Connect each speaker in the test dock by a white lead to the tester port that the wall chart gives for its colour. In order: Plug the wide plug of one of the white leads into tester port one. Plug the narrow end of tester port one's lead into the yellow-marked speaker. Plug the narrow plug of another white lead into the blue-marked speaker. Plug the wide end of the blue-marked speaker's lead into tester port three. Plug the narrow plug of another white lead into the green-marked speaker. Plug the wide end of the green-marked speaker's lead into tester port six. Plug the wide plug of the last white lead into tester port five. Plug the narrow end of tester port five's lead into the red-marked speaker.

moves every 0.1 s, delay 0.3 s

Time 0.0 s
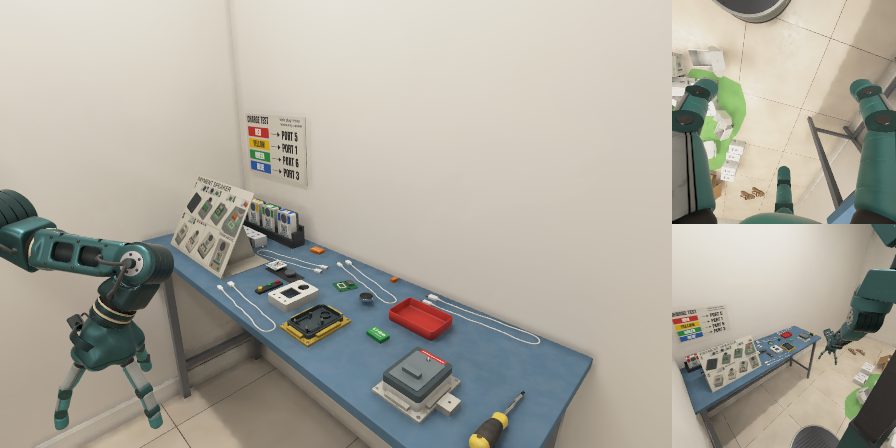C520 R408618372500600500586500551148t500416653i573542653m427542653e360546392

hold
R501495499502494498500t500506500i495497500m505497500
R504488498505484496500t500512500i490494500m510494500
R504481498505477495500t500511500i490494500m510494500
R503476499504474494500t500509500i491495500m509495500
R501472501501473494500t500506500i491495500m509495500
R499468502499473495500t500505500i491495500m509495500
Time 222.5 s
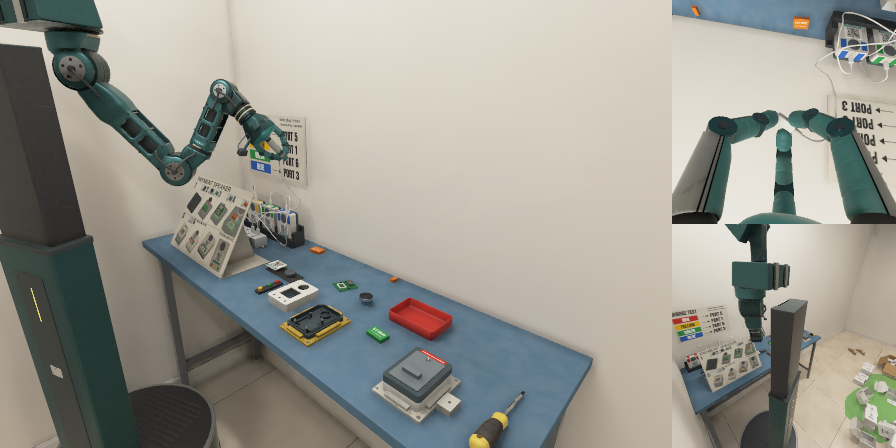C520 R456544548550572548455474585014t500484652i513507652m488507652e381551528

R469505545501494498500m504499499
R465507545502494499500m504499499
R464508545501495499500m505499498
R464508544501496499500m505499498
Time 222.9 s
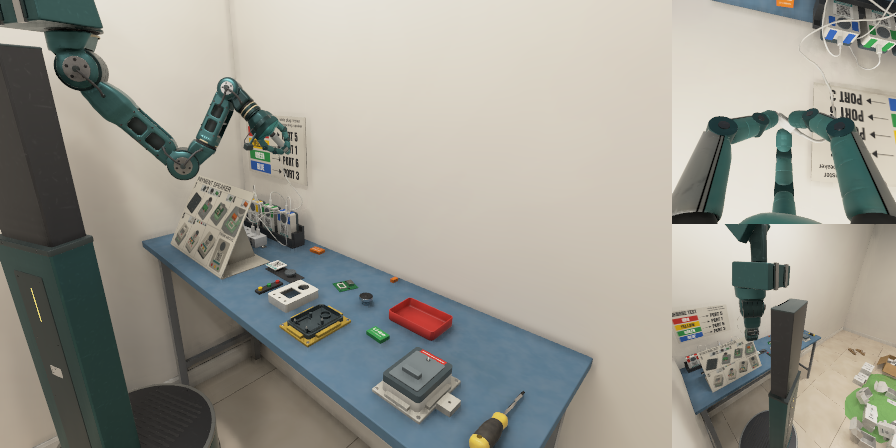C520 R453543566548571552450474582014t500484652i513507652m488507652e379550538

R464508545501496500500m505499498
R464509545501495500500i496499499m505499498
R464509545501495501500i496499499m505499498
R464510544502496502500i496499498m505499498
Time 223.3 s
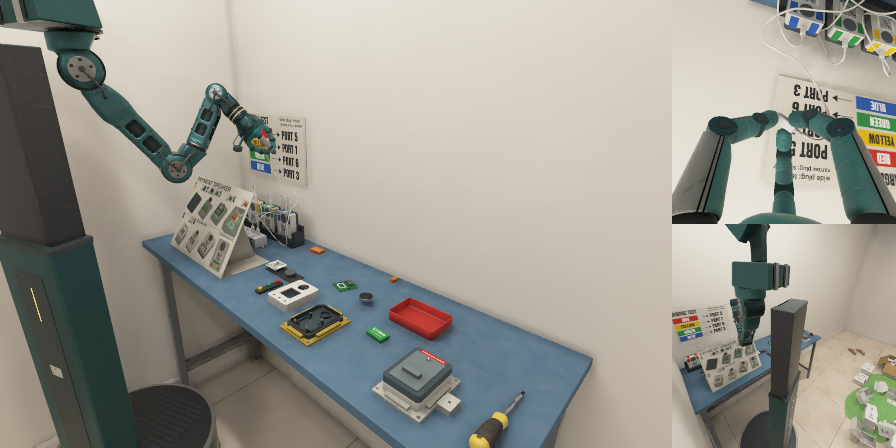C520 R438546586546569556444474578013t500484652i513507652m488507652e369554546

R464510545503496502500i495498498m505500498
R464510545503496502500i495498498m505500498
R465510544503496503500i496499498m505499498
R467511544504497505500i496499498m505499498
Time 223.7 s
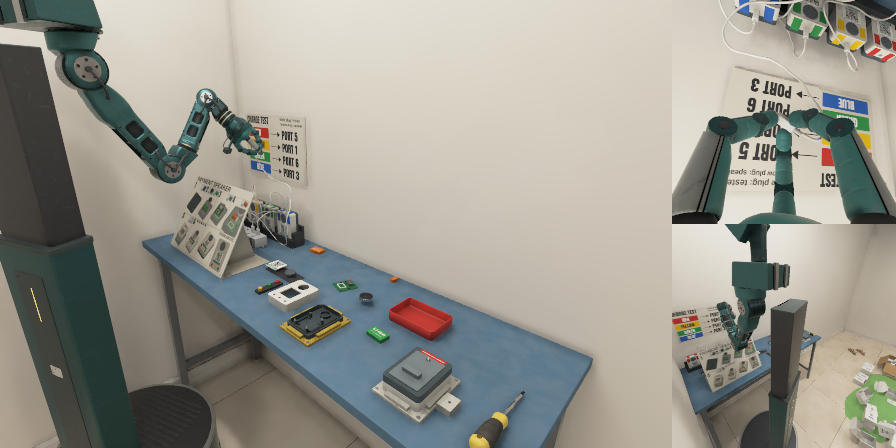C520 R422550605541569560439472574014t500484652i513507652m488507652e359556553

R468513544505500506500i496499498m505499498
R473518542506504508500i496499498m505500498
R477523539506508510500i496499498m505500498
R483526536506513513500i496499498m505499498
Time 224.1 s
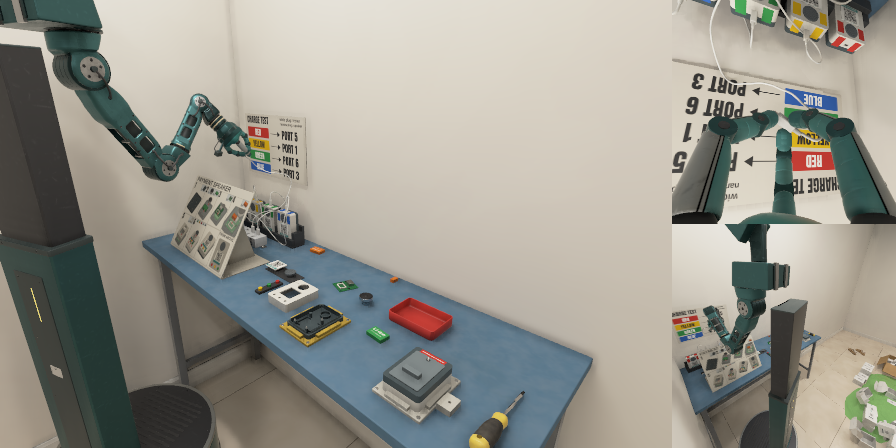C520 R407554624535567565437466570013t500484652i513507652m488507652e352556559

R488529533507517515500i496499498m505500498
R492530529507520516500i496499498m505500498
R494530525507521516500i496499499m505500498
R495529522507522516500i496499499m505500498
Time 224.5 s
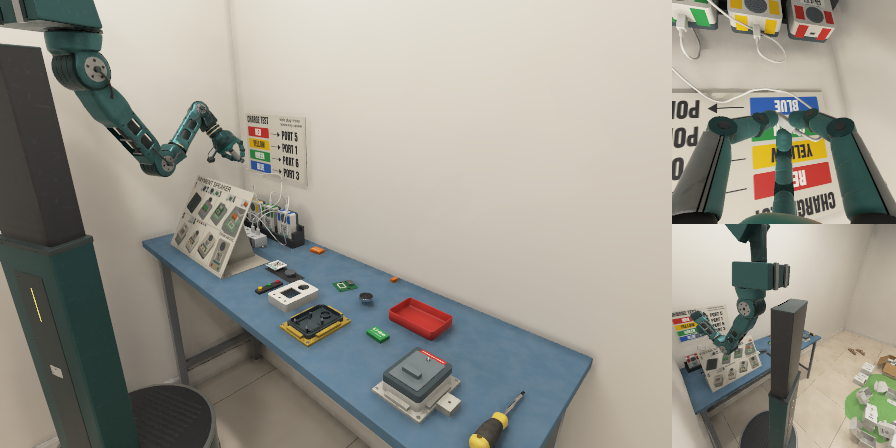C520 R397564642534567567452452573013t500484652i513507652m488507652e348553565

R496529520507522516500i496499499m504500499
R496530518507521517500i495499498m504500498
R496530516507521517500i497498498m504498498
R496529515507522516500
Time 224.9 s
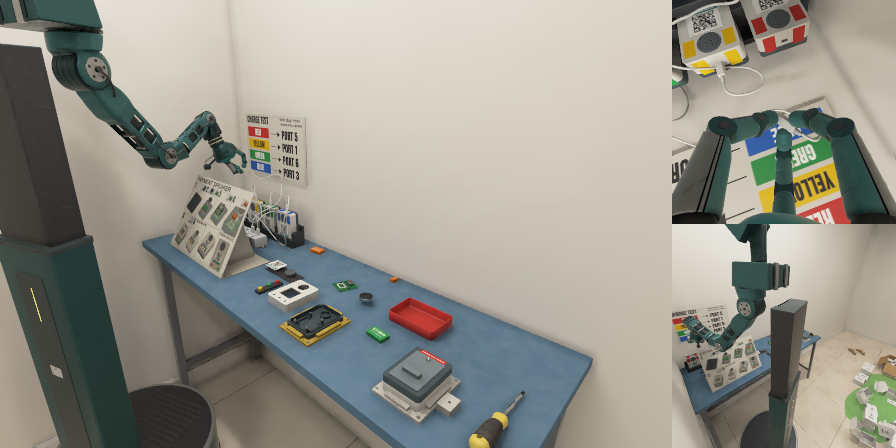C520 R394577653538568562488437576014t500484652i513508652m488507652e348548572

R497528514508522516500
R496527513508522515500
R497523511507520513500i497498499
R498513507505512509500
